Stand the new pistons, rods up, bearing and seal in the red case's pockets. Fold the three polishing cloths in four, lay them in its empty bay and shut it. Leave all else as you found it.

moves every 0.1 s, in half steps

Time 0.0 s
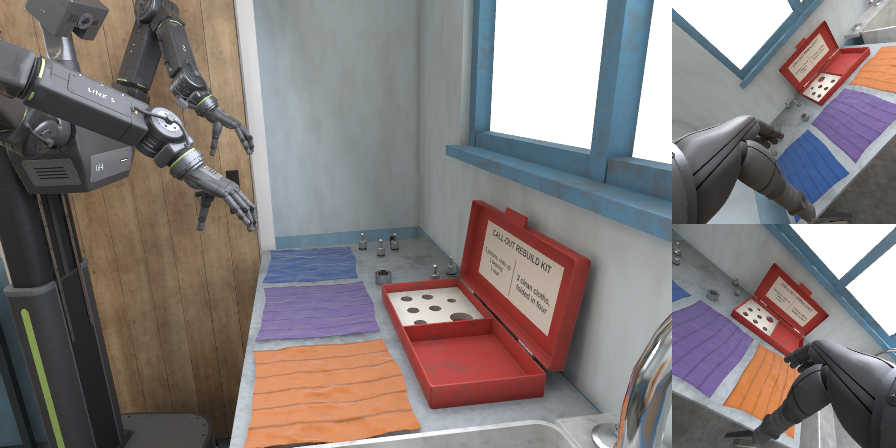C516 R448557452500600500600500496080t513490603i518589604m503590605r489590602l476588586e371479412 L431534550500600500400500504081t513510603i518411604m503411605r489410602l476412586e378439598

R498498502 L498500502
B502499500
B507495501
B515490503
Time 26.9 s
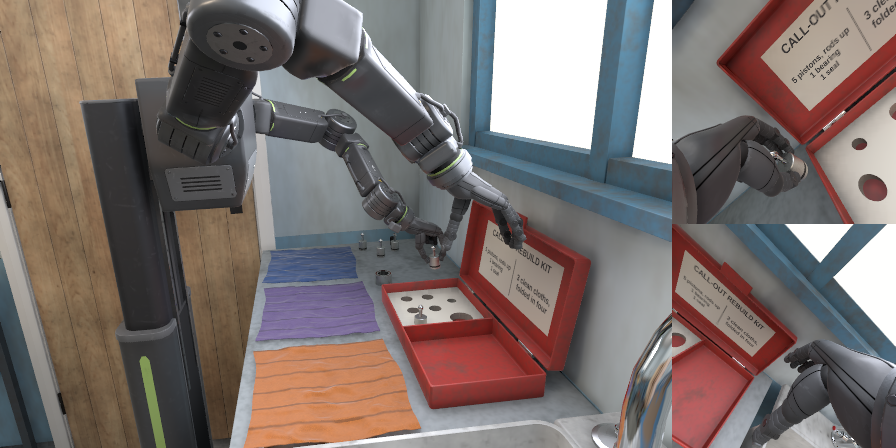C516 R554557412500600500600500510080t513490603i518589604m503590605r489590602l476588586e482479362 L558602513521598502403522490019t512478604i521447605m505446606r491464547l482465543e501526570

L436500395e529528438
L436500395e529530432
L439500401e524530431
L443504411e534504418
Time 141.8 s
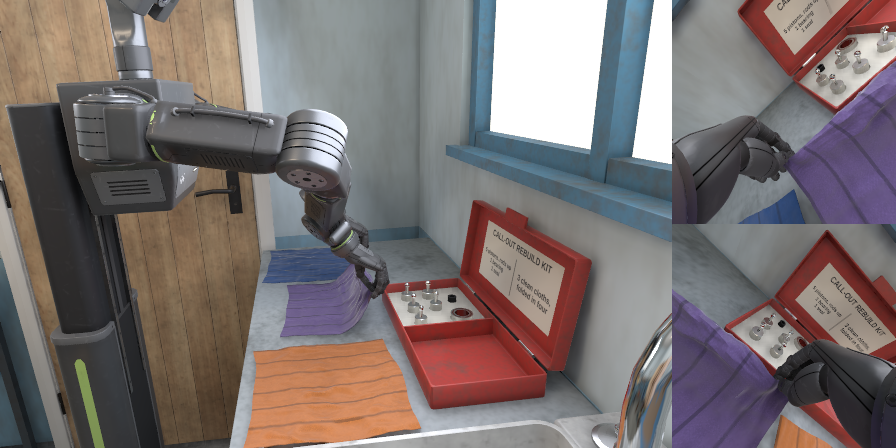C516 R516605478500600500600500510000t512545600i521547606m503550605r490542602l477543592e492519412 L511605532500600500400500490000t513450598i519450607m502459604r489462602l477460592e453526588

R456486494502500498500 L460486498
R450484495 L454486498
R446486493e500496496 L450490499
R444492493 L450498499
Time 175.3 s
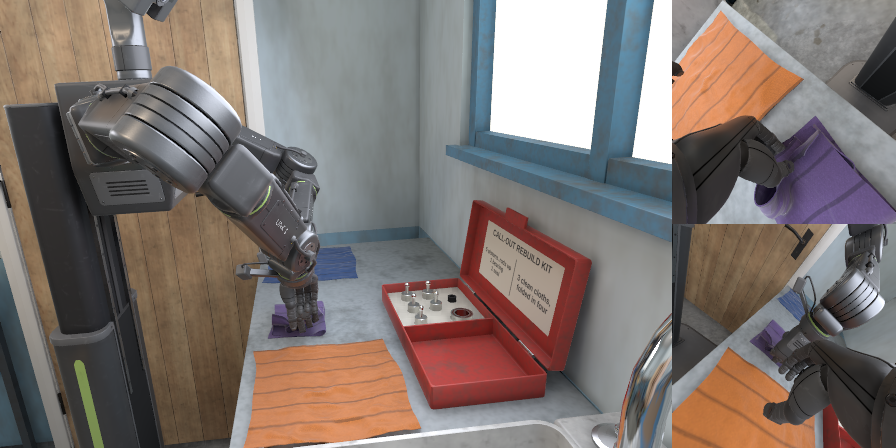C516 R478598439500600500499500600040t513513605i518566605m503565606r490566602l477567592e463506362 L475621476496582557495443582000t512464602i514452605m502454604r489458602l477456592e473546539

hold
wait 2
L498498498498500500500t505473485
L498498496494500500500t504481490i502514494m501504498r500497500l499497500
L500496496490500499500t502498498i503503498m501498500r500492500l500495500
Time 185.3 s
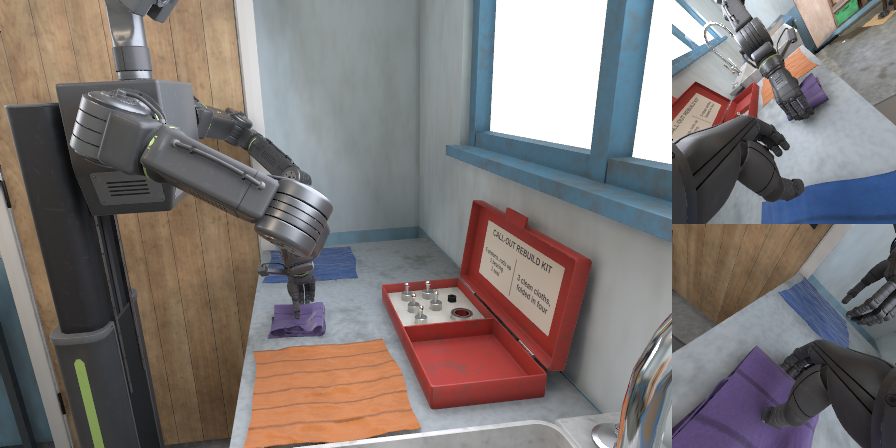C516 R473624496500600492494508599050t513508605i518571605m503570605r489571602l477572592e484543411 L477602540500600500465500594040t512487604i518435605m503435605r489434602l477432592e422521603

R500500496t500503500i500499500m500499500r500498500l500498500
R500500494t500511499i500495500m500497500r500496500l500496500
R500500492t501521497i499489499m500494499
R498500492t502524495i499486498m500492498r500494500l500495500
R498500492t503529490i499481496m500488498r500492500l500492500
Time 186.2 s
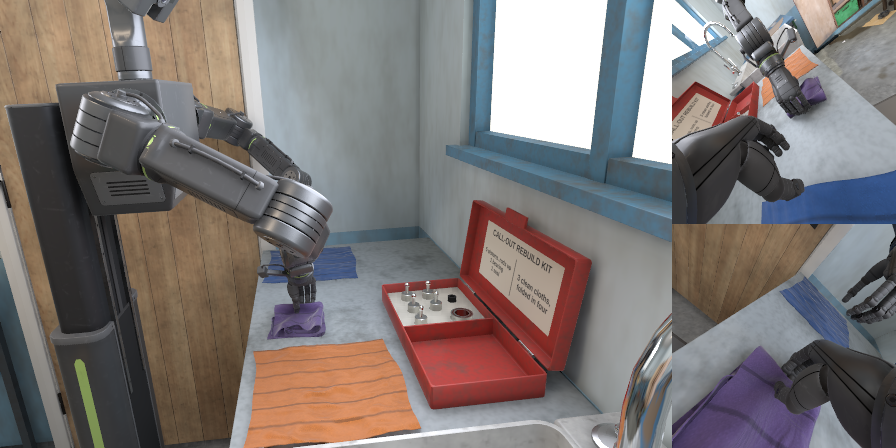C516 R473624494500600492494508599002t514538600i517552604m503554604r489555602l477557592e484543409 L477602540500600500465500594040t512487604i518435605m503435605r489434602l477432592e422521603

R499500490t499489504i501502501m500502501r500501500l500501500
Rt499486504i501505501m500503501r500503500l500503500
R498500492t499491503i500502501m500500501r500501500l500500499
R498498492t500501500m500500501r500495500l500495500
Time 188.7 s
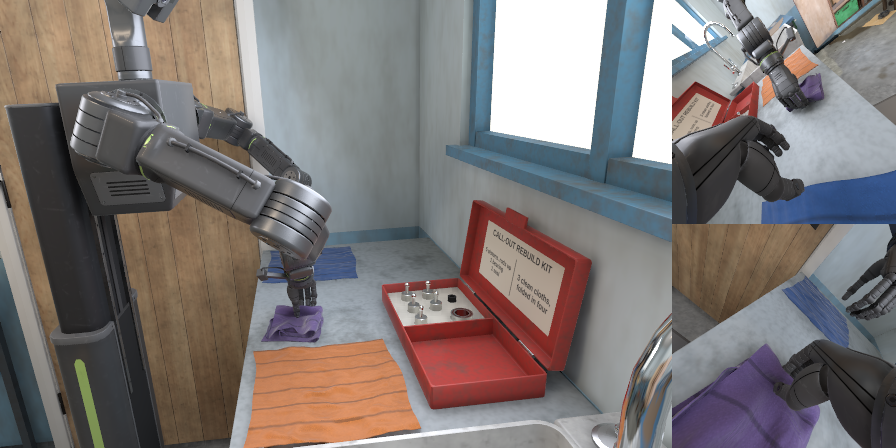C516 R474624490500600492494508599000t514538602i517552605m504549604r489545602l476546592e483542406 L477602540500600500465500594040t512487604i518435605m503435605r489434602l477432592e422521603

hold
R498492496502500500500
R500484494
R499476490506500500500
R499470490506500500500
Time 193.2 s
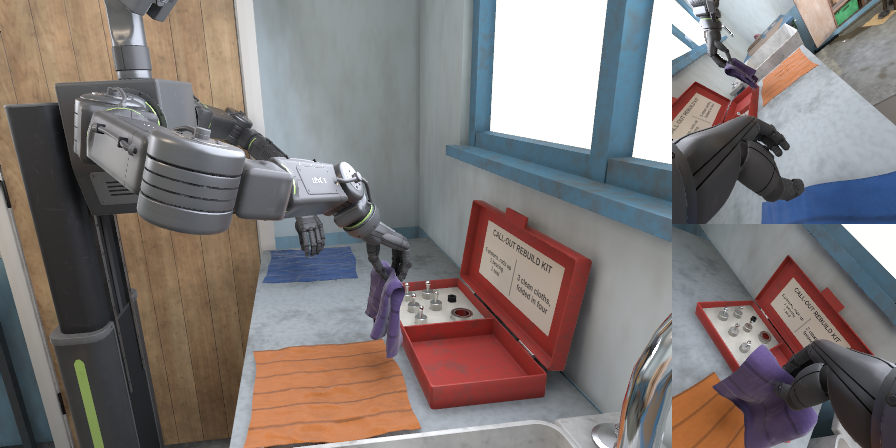C516 R523580438499600500593501538000t513538602i517552605m504549605r489546602l476546592e464519364 L477602540500600500465500594040t512487604i518435605m503435605r489434602l477432592e422521603

R581500482498534498500
R579500484500532498500
R579502486500532498500e536506536
R569508488500530498500e536504538
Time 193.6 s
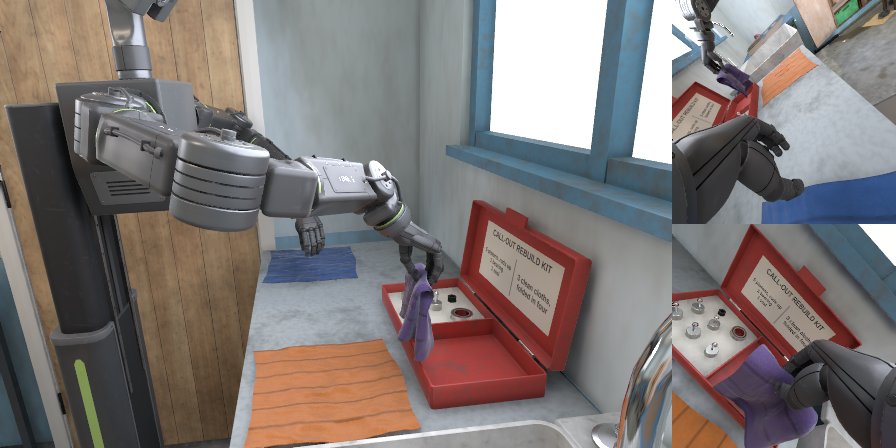C516 R537581435499600500598501520000t513539602i517552605m504550605r489546602l476546592e469520369 L477602540500600500465500594040t512487604i518435605m503435605r489434602l477432592e422521603

R560516491500526498500
R542528494
R526538497500508498500
R514544499
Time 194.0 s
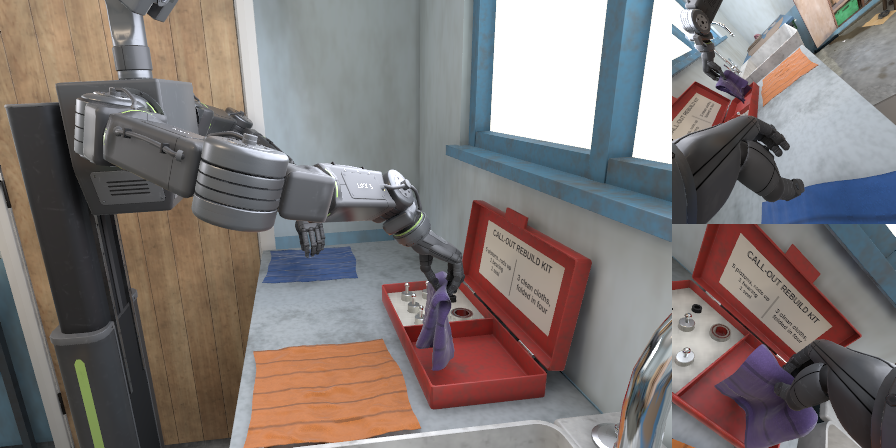C516 R545586434500600500599500510000t513539602i517552605m504550605r489546602l476546592e474522374 L477602540500600500465500594040t512487604i518435605m503435605r489434602l477432592e422521603

R508546500
R504540500500500500500
R502532500
R500520500
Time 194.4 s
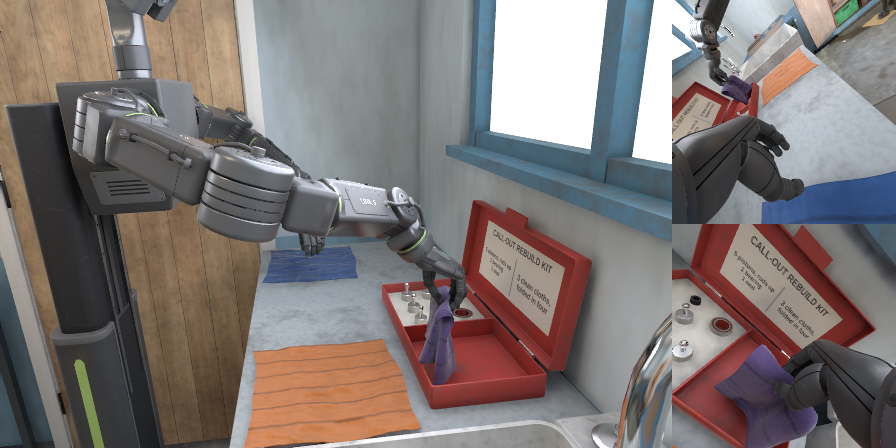C516 R546593434500600500599500510000t513539602i517552605m504549605r489546602l476546592e475526376 L477602540500600500465500594040t512487604i518435605m503435605r489434602l477432592e422521603

hold
hold
hold
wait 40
R498506500500500504500
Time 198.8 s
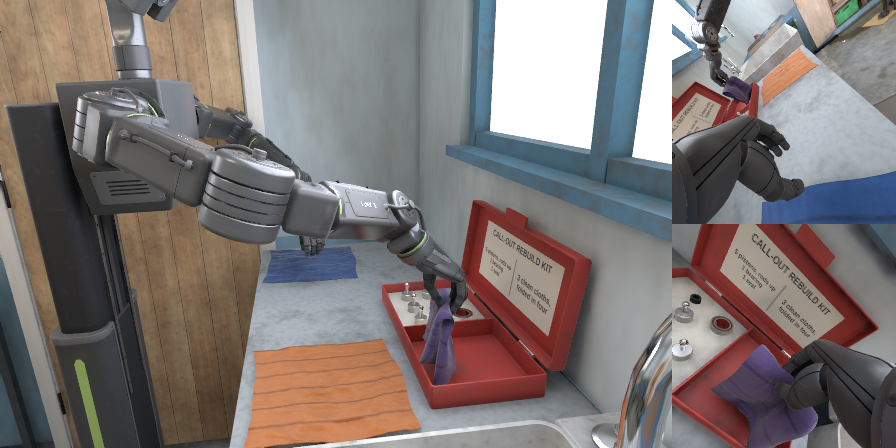C516 R546593434500600500599500510000t513539602i517552605m504549605r489546602l476546592e475526376 L477602540500600500465500594040t512487604i518435605m503435605r489434602l477432592e422521603

R500516500498500508500
R502526500499502512500
R504530500497502514500
R504532502497502514500
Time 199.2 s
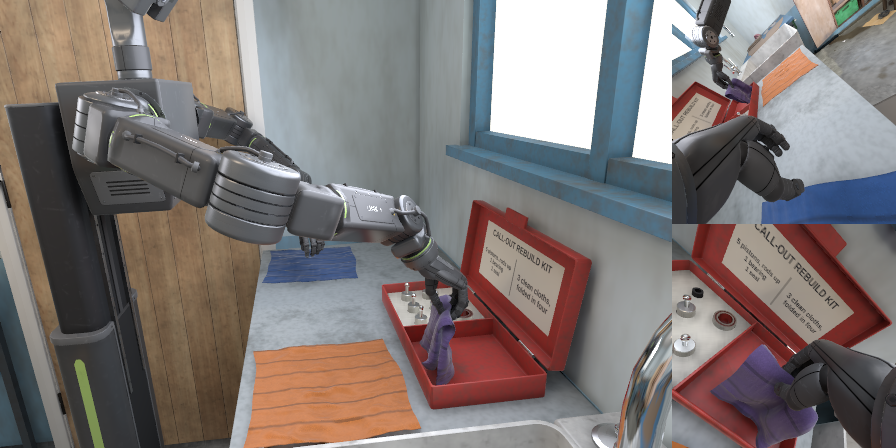C516 R546597434494600500599506510000t513539602i517552605m504549605r489546602l476546592e476528379 L477602540500600500465500594040t512487604i518435605m503435605r489434602l477432592e422521603

R506530500497500514500
R510528501499500512500
R514526501e515504527
R518526501500500504500
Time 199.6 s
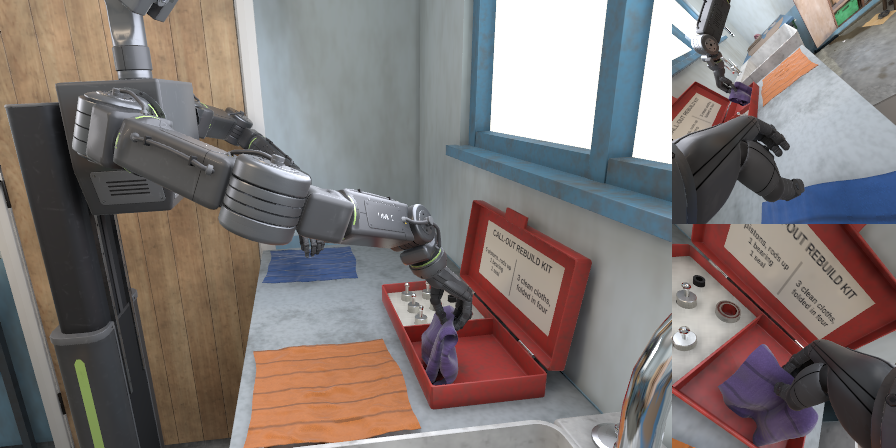C516 R547602434486599499599514509000t513539602i517552605m504549605r489546602l476546592e479529384 L477602540500600500465500594040t512487604i518435605m503435605r489434602l477432592e422521603

R520524501500500502500
R522522501
R522522501500500502500
R522522501
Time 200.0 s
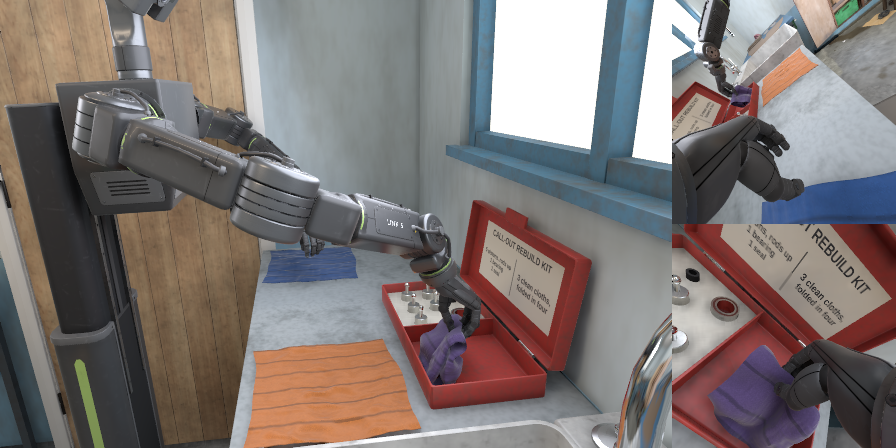C516 R552607435484599499598516509000t513539602i517552605m504549605r489546602l476546592e481531388 L477602540500600500465500594040t512487604i518435605m503435605r489434602l477432592e422521603

R522522503500500502500
R522522503
R522520503
R520520501500500496500
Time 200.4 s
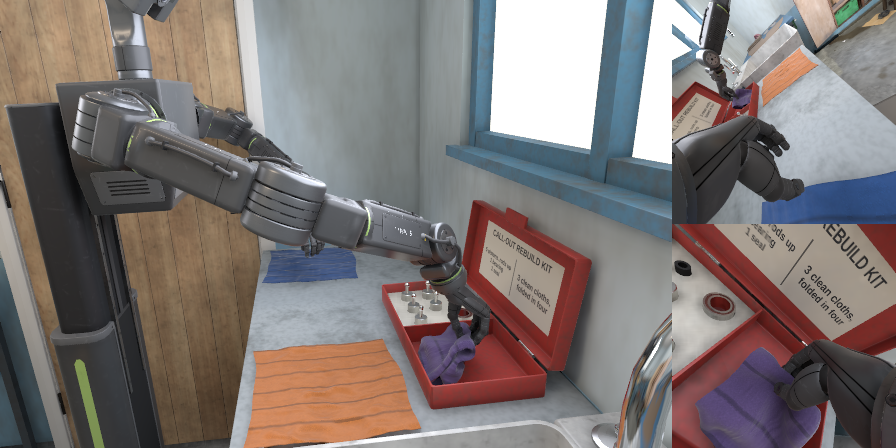C516 R556611435483599499598517510000t513539602i517552605m504549604r489546602l476546592e483533394 L477602540500600500465500594040t512487604i518435605m503435605r489434602l477432592e422521603

R520518501500500494500
R520520501500500492500
R520520501500500492500
R520520501502500492500
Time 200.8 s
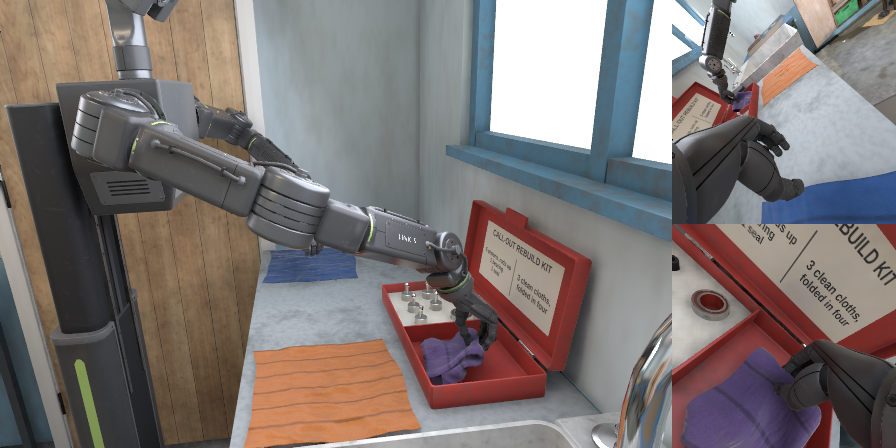C516 R560615435486599498599514510000t513539602i517552605m504549605r489546602l476546592e484536398 L477602540500600500465500594040t512487604i518435605m503435605r489434602l477432592e422521603

R520518501502500492500
R518516501502500492500
R514514501
R510510499
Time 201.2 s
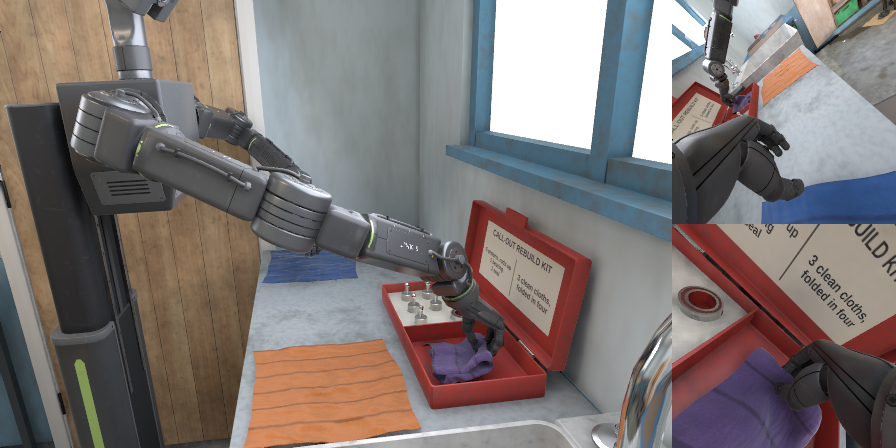C516 R564618436490600499599510510000t514539602i517552606m504549605r489546602l476546592e484539402 L477602540500600500465500594040t512487604i518435605m503435605r489434602l477432592e422521603

R504504500
R500500500500500498500
hold
hold
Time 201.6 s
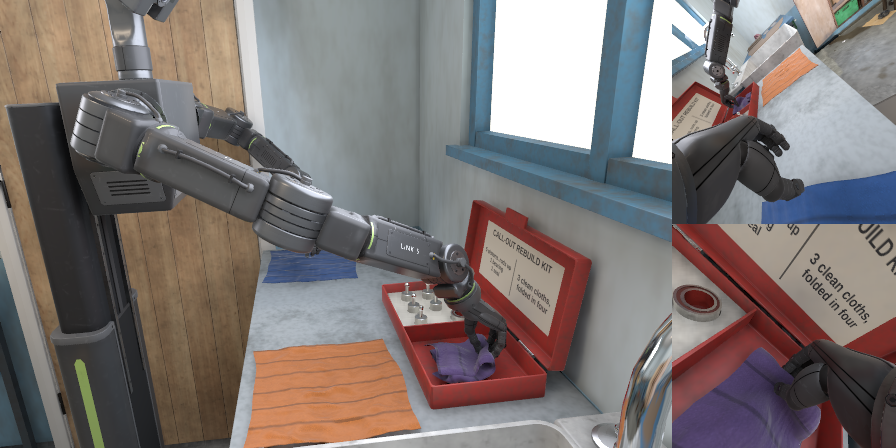C516 R564619436491600499599509510000t514539602i517552606m504549605r489546602l476546592e484539404 L477602540500600500465500594040t512487604i518435605m503435605r489434602l477432592e422521603

hold
hold
R498498498500500498500t503521488i500482493m500493497r501500500l500501500
R500498498500502496500t501506497i500492497m500499499r500506500l500506500
R502498498500502494500t499488502i500503499m500507500r500507499l500511500
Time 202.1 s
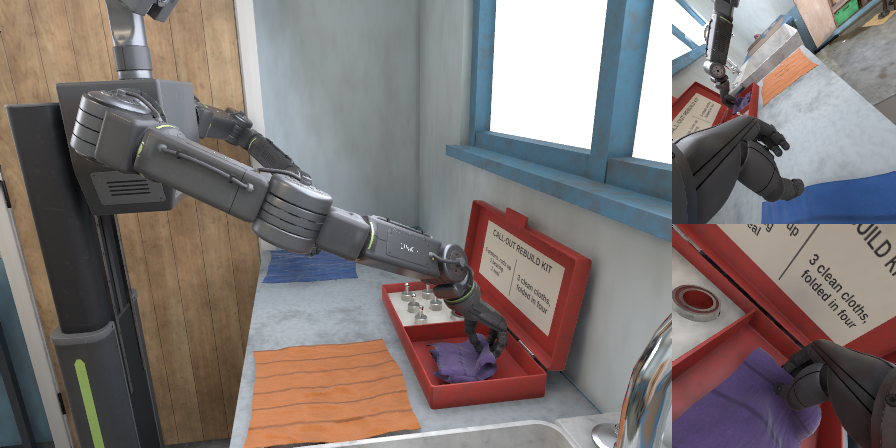C516 R565619436493600499599507509001t514538602i518552605m504551605r489549602l476550592e484539404 L477602540500600500465500594040t512487604i518435605m503435605r489434602l477432592e422521603

R502498500502500494500t499482503i500507500m500509501r500510499l500511500
R502494500502500492500t499480503i500508501m499508501r500509500
R504490500501500490500t499489501i500505500m500504500l501505500
R506488498501500486500t500497500i500501500m500501500
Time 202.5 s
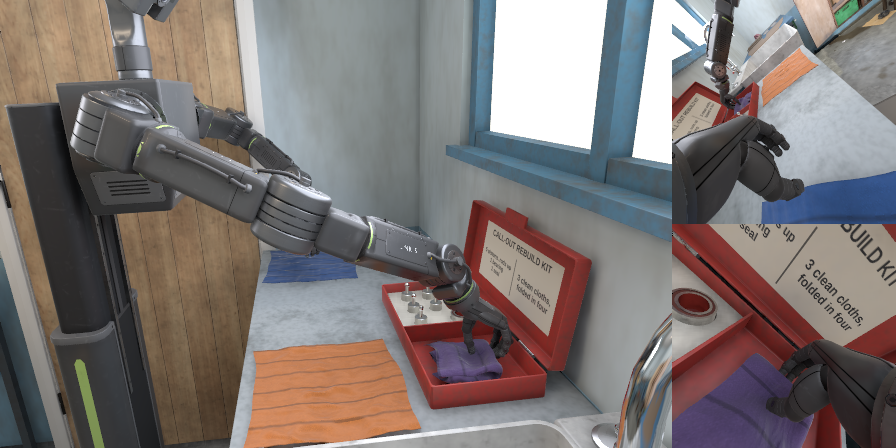C516 R566618436498600500600502509027t513519604i518559605m503559605r489559602l477560592e484539403 L477602540500600500465500594040t512487604i518435605m503435605r489434602l477432592e422521603

R506484498501500484500
R504482498501500484500
R504478500503500484500
R502472500503500484500e497492478
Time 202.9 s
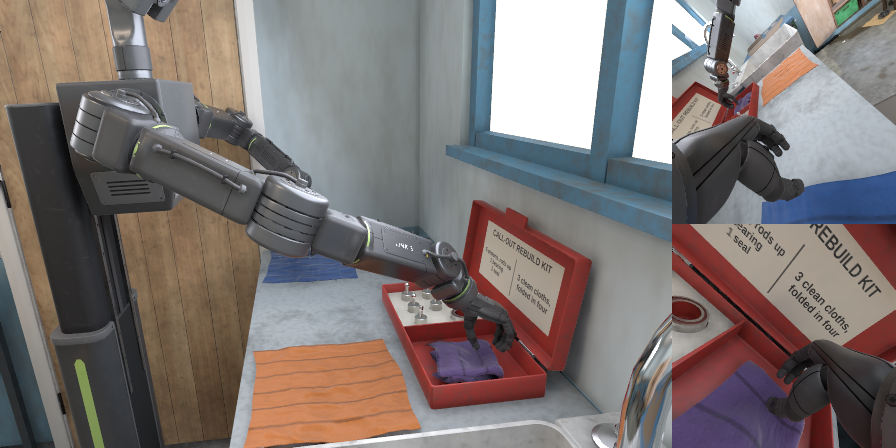C516 R567615436506600500599494509026t513520604i518559605m504559605r489559602l477561592e483539399 L477602540500600500465500594040t512487604i518435605m503435605r489434602l477432592e422521603

R502466500503500482500
R498462498503500480500
R496462498503500482500
R492460494501500486500
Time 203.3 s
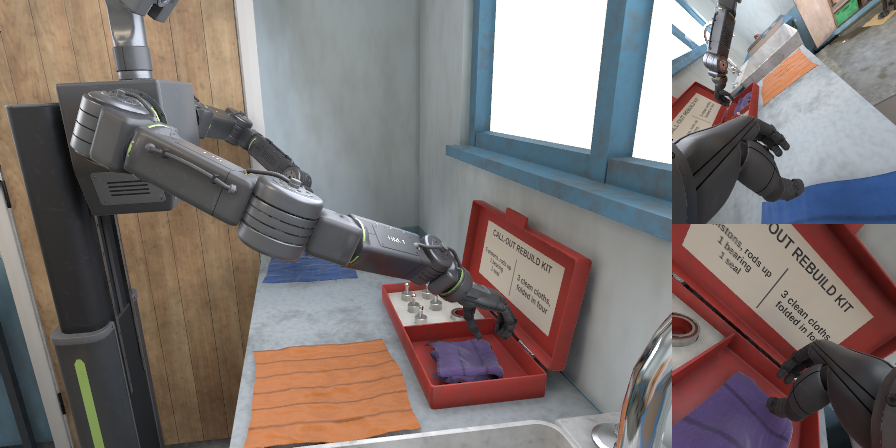C516 R568609436517599502598483509026t513520604i518559605m504559605r489559602l477561592e481538394 L477602540500600500465500594040t512487604i518435605m503435605r489434602l477432592e422521603

R485458491
R477454487500500498500
R471454485500500502500
R469454484
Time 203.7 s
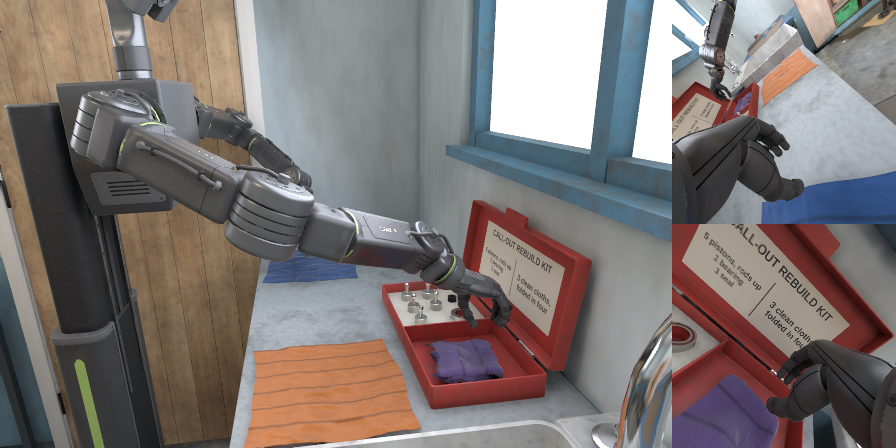C516 R565601434519598502598481509026t513520604i518559605m504559605r489559602l477561592e479535387 L477602540500600500465500594040t512487604i518435605m503435605r489434602l477432592e422521603

R469454484500500504500
R473462485
R479472489e495476480
R488482495e499484490
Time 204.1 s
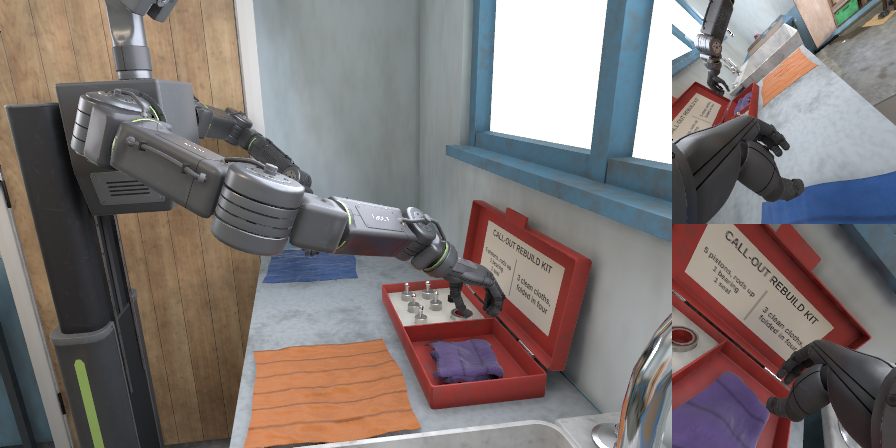C516 R561595432518598502598482509026t513520604i518559605m504559605r489559602l477561592e477531381 L477602540500600500465500594040t512487604i518435605m503435605r489434602l477432592e422521603

hold
hold
hold
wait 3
R494508500500500504500
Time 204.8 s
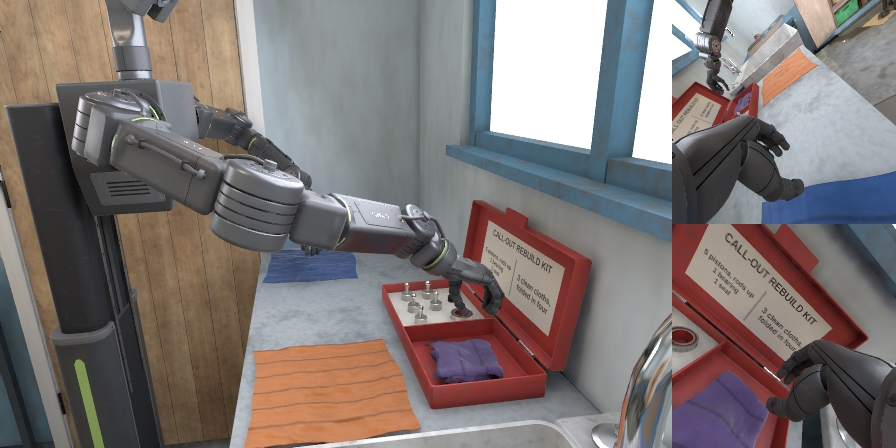C516 R560594432518598502598482509026t513520604i518559605m504559605r489559602l477561592e477530380 L477602540500600500465500594040t512487604i518435605m503435605r489434602l477432592e422521603

R486516503500500506500
R476530505499500510500
R468540506499498514500
R462548508499498516500
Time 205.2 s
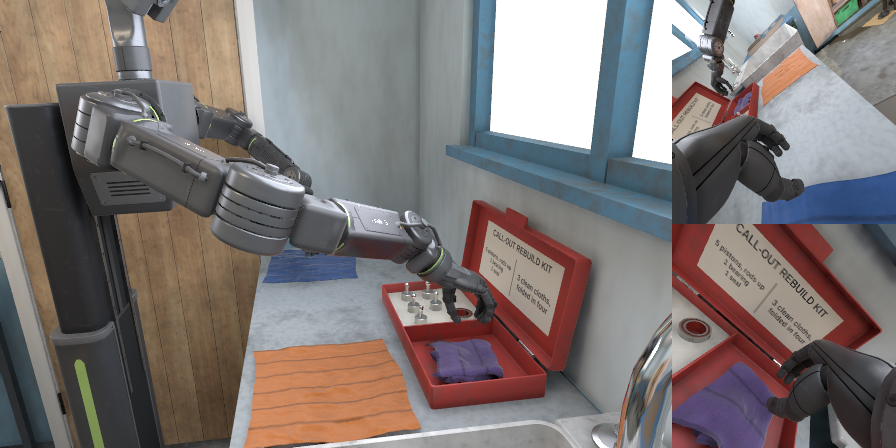C516 R556600433511599501599489509026t513520604i518559605m504559605r489559602l477561592e477531381 L477602540500600500465500594040t512487604i518435605m503435605r489434602l477432592e422521603

R460552508499500518500
R462550508499500516500
R466546508499500516500
R474538505
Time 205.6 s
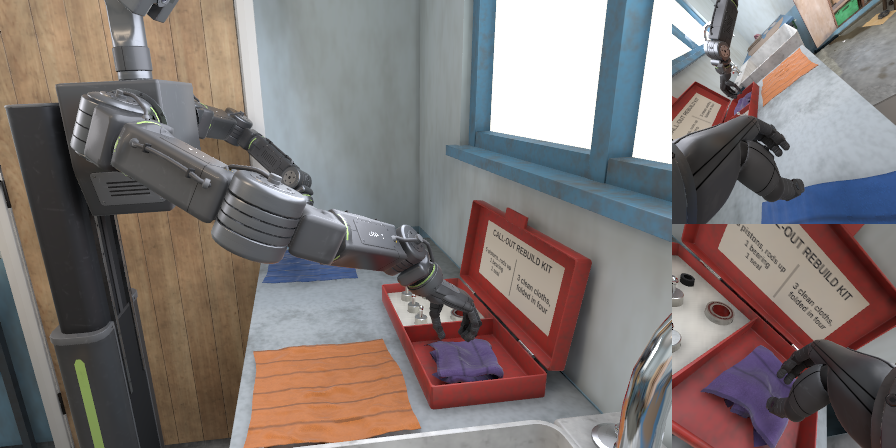C516 R551608434503600501599497510026t513520604i518559605m504559605r489559602l477561592e476534383 L477602540500600500465500594040t512487604i518435605m503435605r489434602l477432592e422521603

R484530503498500506500
R492524500
R494522500
R496520500
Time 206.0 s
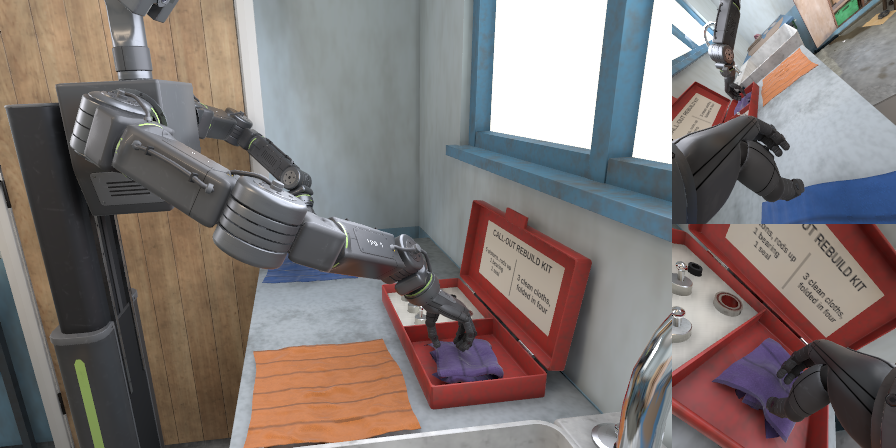C516 R549613435500600500600500510026t513520604i518559605m504559605r489559602l477561592e476537384 L477602540500600500465500594040t512487604i518435605m503435605r489434602l477432592e422521603

R498520498
R498520498
R498522498e505506512
R498522498
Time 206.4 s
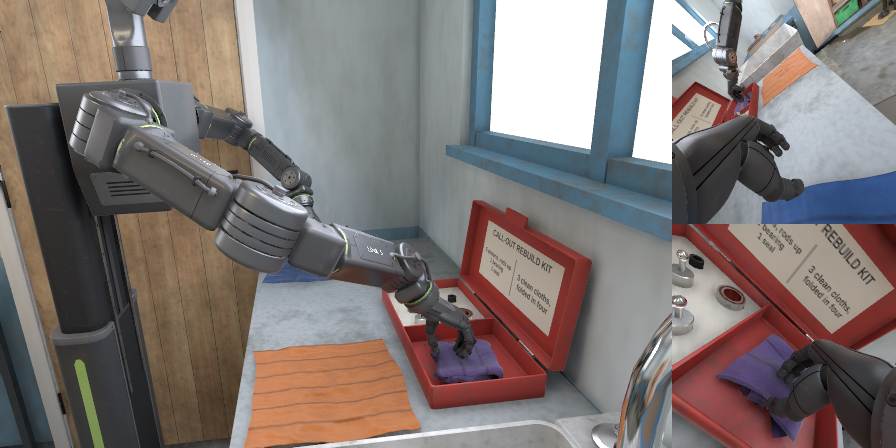C516 R549617435500600500600500510026t513520604i518559605m504559605r489559602l477561592e476538385 L477602540500600500465500594040t512487604i518435605m503435605r489434602l477432592e422521603

R498520500
R498520500
R498518500
R498512498
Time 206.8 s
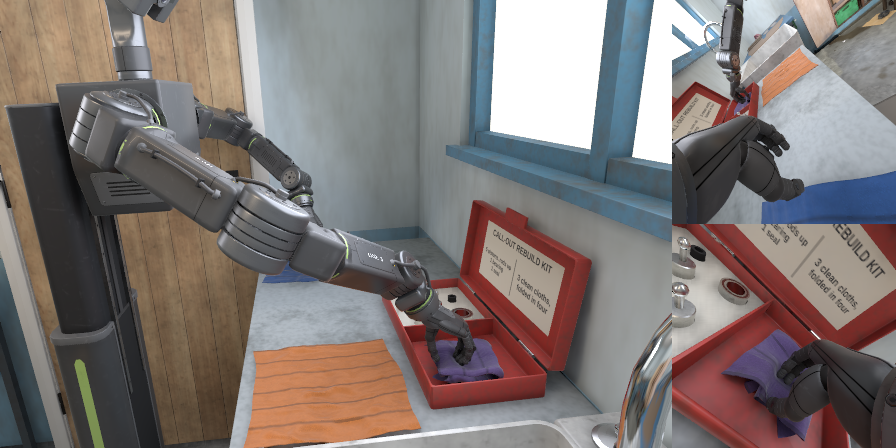C516 R549620435500600500600500510026t513520604i518559605m504559605r489559602l477561592e477540387 L477602540500600500465500594040t512487604i518435605m503435605r489434602l477432592e422521603

hold
hold
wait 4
R498490500
R498480500m499500500
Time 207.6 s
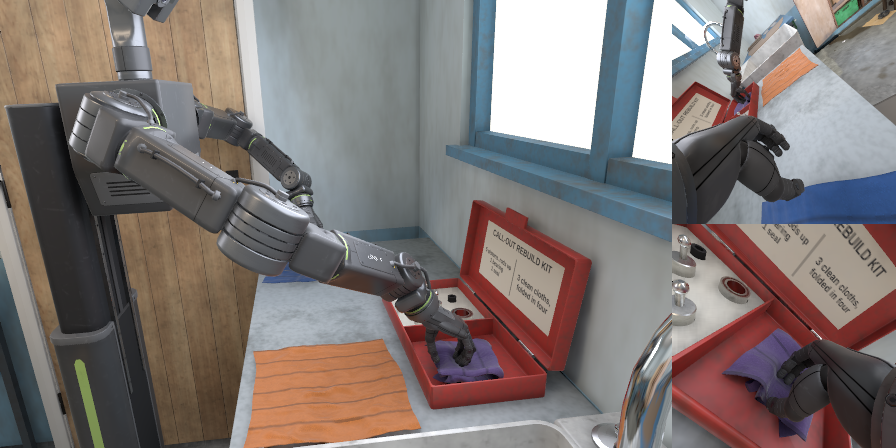C516 R549621435500600500600500510026t513520604i518559605m504558605r489559602l477561592e477540387 L477602540500600500465500594040t512487604i518435605m503435605r489434602l477432592e422521603

R498466500
R498456498
R498452498
R496450498m501500500
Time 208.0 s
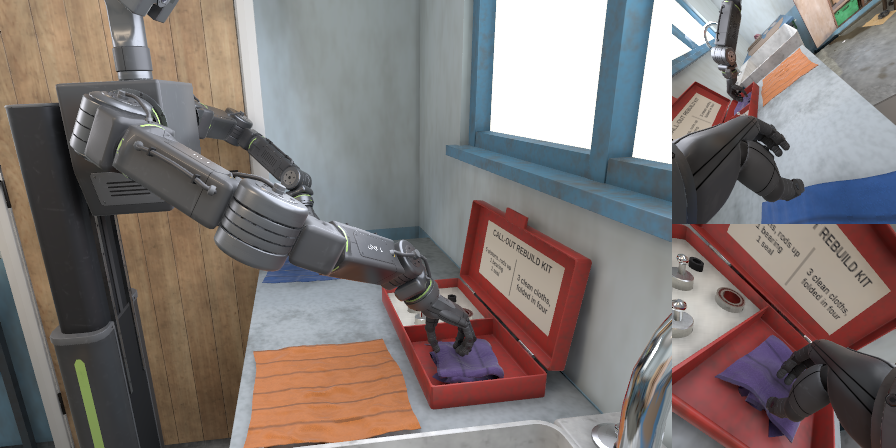C516 R549614435500600500600500510026t513520604i518559605m503558605r489559602l477561592e476537384 L477602540500600500465500594040t512487604i518435605m503435605r489434602l477432592e422521603

R496450496
R494450494
R491450484
R487448479e490468470
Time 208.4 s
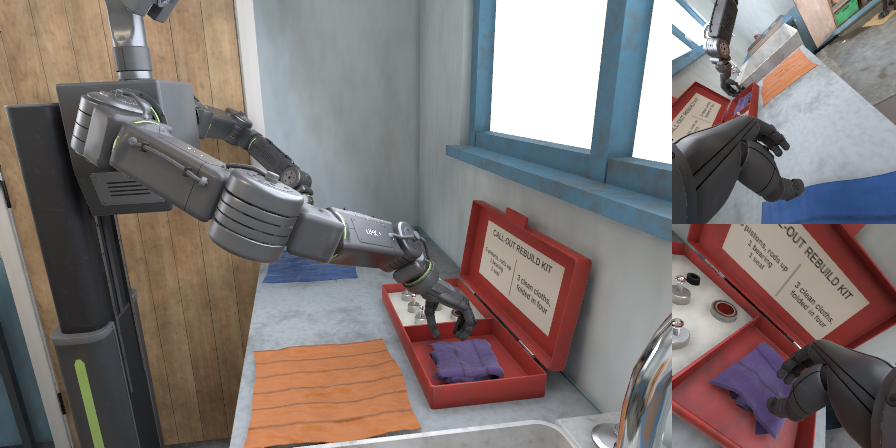C516 R548606434500600500600500510026t513520604i518559605m504559605r489559602l477561592e476533381 L477602540500600500465500594040t512487604i518435605m503435605r489434602l477432592e422521603

R483450473e486468467
R480454471e486468469
R483464475
R487472481500500502500
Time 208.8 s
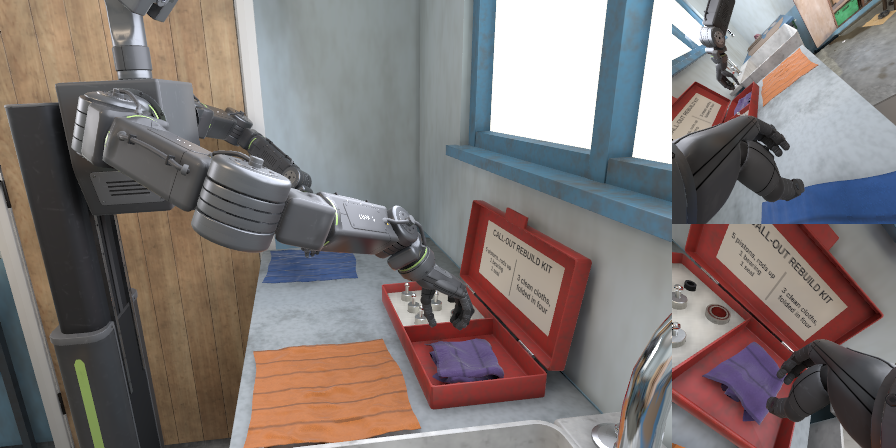C516 R545598429500600500600500510026t513520604i518559605m504559605r489559602l477561592e473528375 L477602540500600500465500594040t512487604i518435605m503435605r489434602l477432592e422521603

R491484488
R496490494
hold
hold
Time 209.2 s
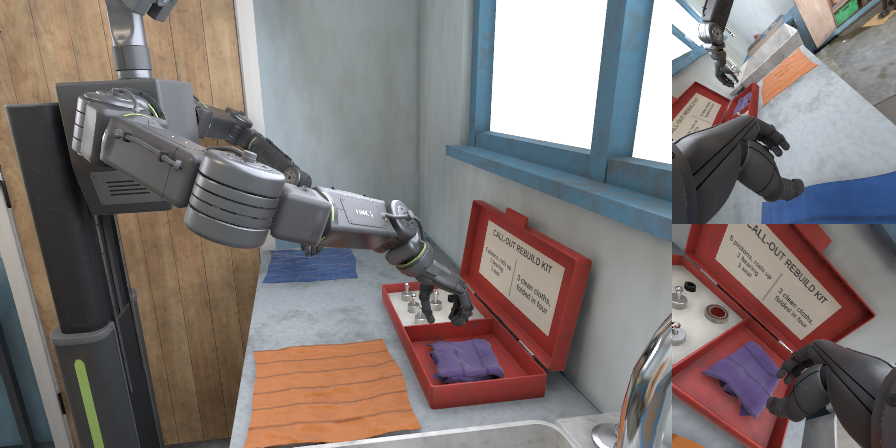C516 R544596428499600500600501510026t513520604i518559605m504559605r489559602l477561592e472526373 L477602540500600500465500594040t512487604i518435605m503435605r489434602l477432592e422521603

hold
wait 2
L498506506
L499514514
L499526526
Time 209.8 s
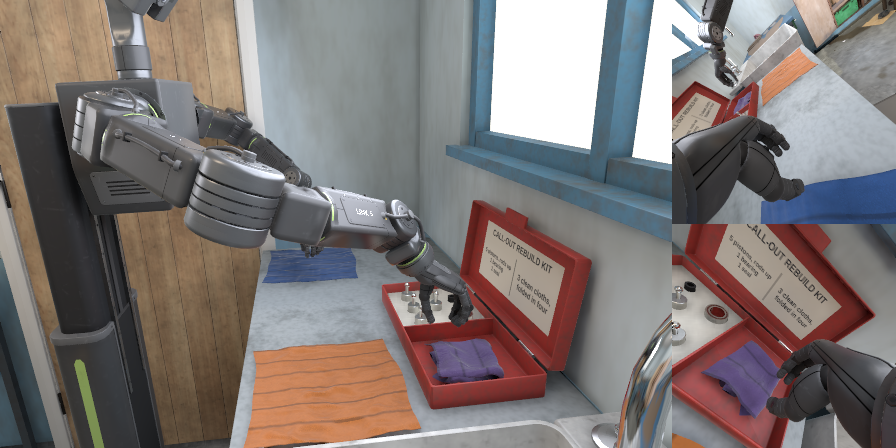C516 R544596428499600500600501510026t513520604i518559605m504559605r489559602l477561592e472526373 L477603540500600500465500594040t512487604i518435605m503435605r489434602l477432592e422521603

L500536536
L500544546
L501550552
L501550550
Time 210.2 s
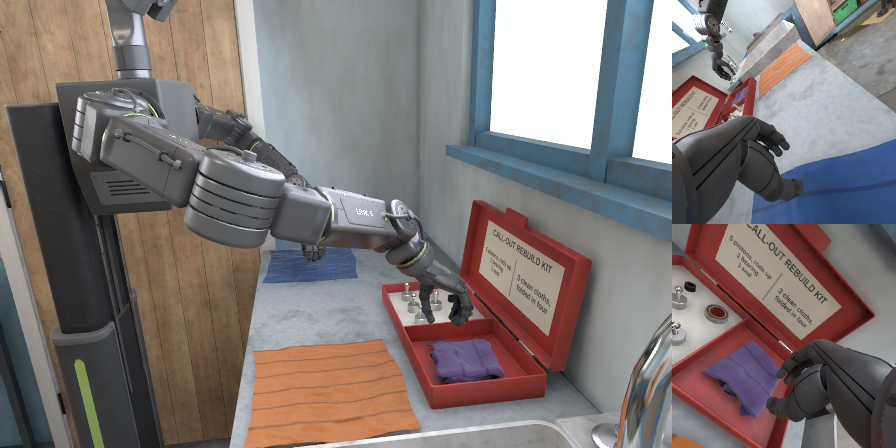C516 R544596428499600500600501510026t513520604i518559605m504559605r489559602l477561592e472526373 L478609546500600500465500594040t512487604i518435605m503435605r489434602l477432592e421523603

L500548546
L500544534
L499540522
L499536512
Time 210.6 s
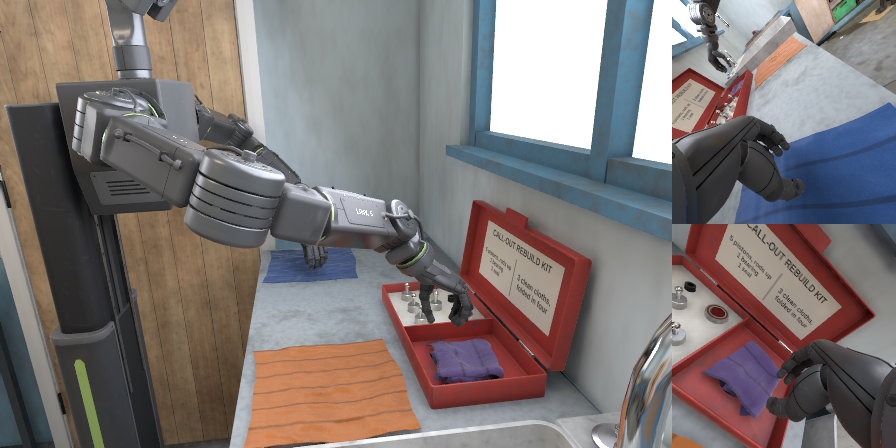C516 R544596428499600500600501510026t513520604i518559605m504559605r489559602l477561592e472526373 L478618554500600500465500594040t512487604i518435605m503435605r489434602l477432592e422526602

L498530506
L498524502
L498518500
L498514498
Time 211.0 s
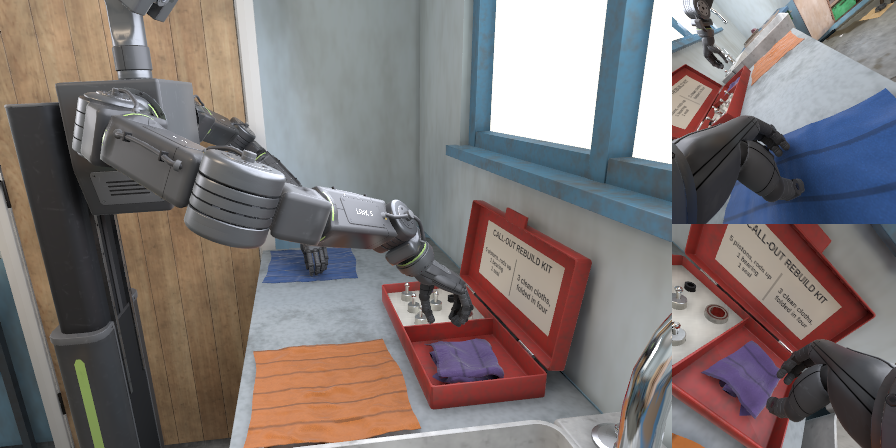C516 R544596428499600500600501510026t513520604i518559605m504559605r489559602l477561592e472526373 L478623555500600500465500594040t512487604i518435605m503435605r489434602l477432592e423529601

L498512498
L498508500
hold
hold
Li499499500
